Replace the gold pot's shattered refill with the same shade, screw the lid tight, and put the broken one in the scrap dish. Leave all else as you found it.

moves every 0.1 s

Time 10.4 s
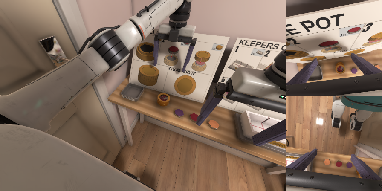C547 R558570281501600500408501540128e616535247 L532570362500600500592500460128e478531318

hold
R500498500 L500498500
R500494500e500494500 L500494500e500494500
R500488500e500488500 L500488500e500488500
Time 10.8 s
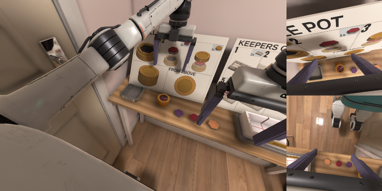C547 R558569281501600500408501540128e616536247 L532569362500600500592500460128e478531318

R500483500e500483500 L500482500e500483500
R500478500e500479500 L500478500e500478500
R500474500e499475501 L500474500e501474499
R500476500e500477501 L500476500e501477499
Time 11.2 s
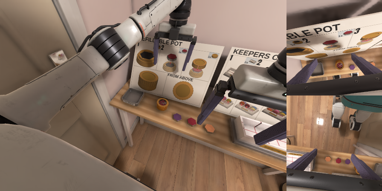C547 R558568281501600500408501540128e616535248 L532568362500600500592500460128e479530318

R500478500e500478500 L500478500e501479500
R500477500e500478500 L500478500e500478500
R500479500e500479500 L500479500e499479500
R500478500e500478500 L500478500e500478500
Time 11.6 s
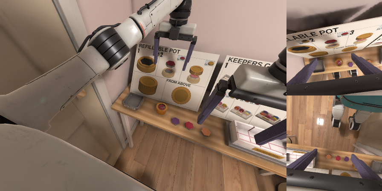C547 R558568281501600500408501540128e616536248 L532568362500600500592500460128e479531317

R500478500e500478500 L500478500e500478500
R500479500e500478500 L500479500e500478500
R500480500e500480500 L500480500e500480500
R500481500e500481500 L500481500e499481500
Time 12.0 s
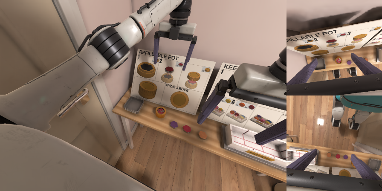C547 R558568281501600500408501540128e616535247 L532568362500600500592500460128e479530317

R499482500e500482500 L500482500e500482500
R500484500e500483500 L500484501e500484500
R500481500e500481500 L500481500e500481500
R500481500e500481500 L500481500e499481500
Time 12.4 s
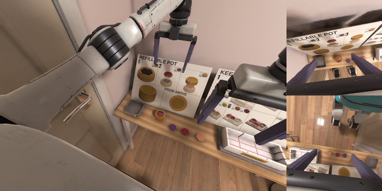C547 R558568281501600500408501540128e616535247 L532568362500600500592500460128e479530317

R500481500e500481500 L500481500e500481500
R500484500e501482499 L500484500e499483501
R500489500e501486499 L500489500e498488501
R500495500 L500495500
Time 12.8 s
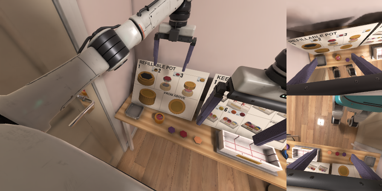C547 R558569281501600500408501540128e616535247 L532569362500600500592500460128e478530318

L500499500
hold
hold
hold
hold
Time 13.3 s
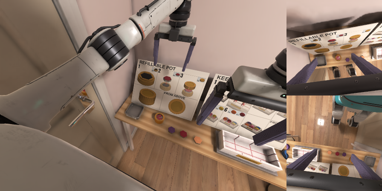C547 R558569281501600500408501540128e616535247 L532569362500600500592500460128e478530318

B500500497
B500500492
B500500485
B500500478
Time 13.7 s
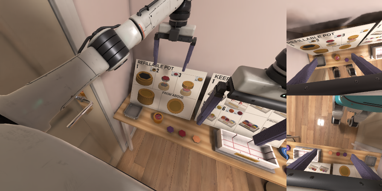C547 R558569281501600500408501540128e616535247 L532569362500600500592500460128e478530318

L501500500 B500500470
B500500464
R501500499 B500500458
B500500452
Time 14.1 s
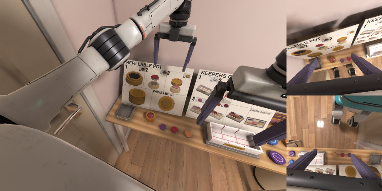C547 R558569281501600500408501540128e616535247 L532569362500600500592500460128e479530318

L501499499 B500500446
B500500441
B500500436
B500500432
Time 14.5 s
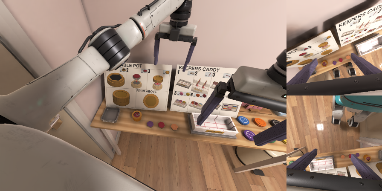C547 R558569281501600500408501540128e616535247 L532569362500600500592500460128e479530317

B500500428
B500500425
L501500500 B500500422
B500500419
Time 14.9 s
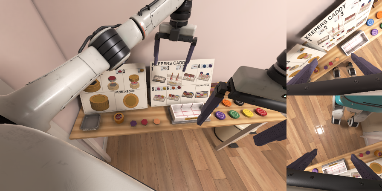C547 R558569281501600500408500540128e616535247 L532569362500600500592500460128e479529317

B500500417
B500500417
B500500416
B500500416
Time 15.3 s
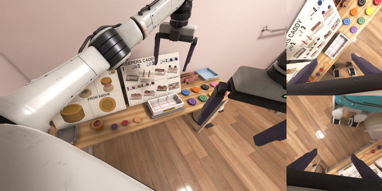C547 R558569281501600500408500540128e616535247 L532569362500600500592500460128e479529317

B500500416
B500500418
B500500420
B500500422
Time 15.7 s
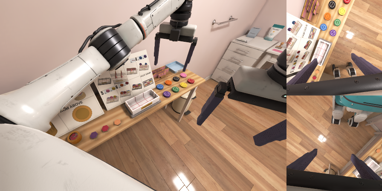C547 R558569281500600500408500540128e616535247 L532569362500600500592500460128e479529317

B500500425
B500500428
B500500432
B500500437
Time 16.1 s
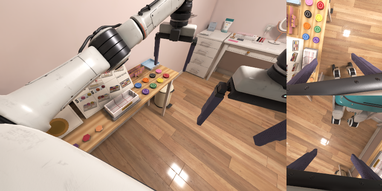C547 R558569281500600500408500540128e616535247 L532569362500600500592500460128e479529317

L499500500 B500500442
B500500447
B500500452
B500500459
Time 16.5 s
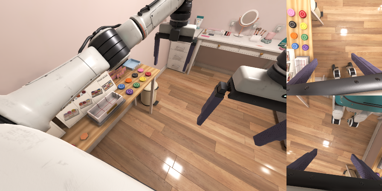C547 R558569281500600500408500540128e616535247 L532569362500600500592500460128e479530317

L499500501 B500500465
B500500471
B500500478
B500500486
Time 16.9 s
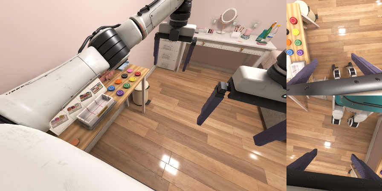C547 R558569281500600500408500540128e616535247 L532569362500600500592500460128e479530318

R499500501 L499500500 B500500493
B503500498
B512500500
B524500500
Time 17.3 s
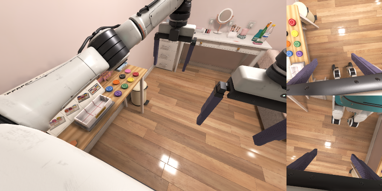C547 R558569281501600500408501540128e616535248 L532569362500600500592500460128e479530318

B537500500
B547500500
B555500500
B561500500
